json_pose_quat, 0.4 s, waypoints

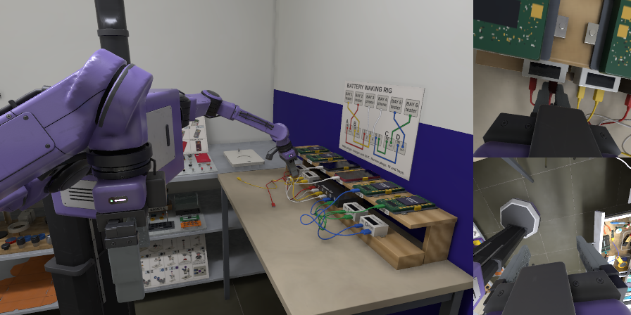R 276 -362 315, 0 0 -100, 42 -91 0, 94. L 434 699 64, 33 17 -93, 45 -89 -1, 16. Base. Camera 479 -656 556, -22 93 -30, 97 22 -1
{"right": {"position": [0.276, -0.362, 0.315], "rotation": [0.001, -0.976, -0.216, -0.002], "gripper": 0.094}, "left": {"position": [0.434, 0.699, 0.064], "rotation": [0.047, -0.955, -0.228, -0.182], "gripper": 0.016}, "base": [0.000, 0.000, 0.000]}

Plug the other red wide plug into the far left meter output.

{"right": {"position": [0.279, -0.360, 0.315], "rotation": [0.001, -0.976, -0.216, -0.001]}, "left": {"position": [0.432, 0.698, 0.063], "rotation": [0.047, -0.953, -0.228, -0.193], "gripper": 0.000}, "base": [0.000, 0.000, -0.002]}
